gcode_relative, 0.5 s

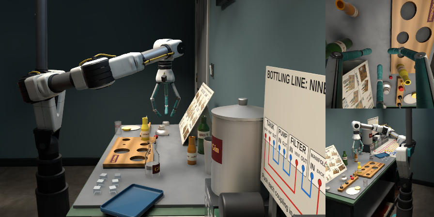R 605 -137 193, 1 1 -100, -84 54 0, 48, tips 0 -30 199, 26 15 199, -26 15 199. Base. Camera 615 -1458 481, -2 98 -19, 100 2 -2

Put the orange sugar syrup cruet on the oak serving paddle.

G91 G1 X70.7 Y-92.1 Z-8.6 A-0.3 B0.9 C0.0 S47.7
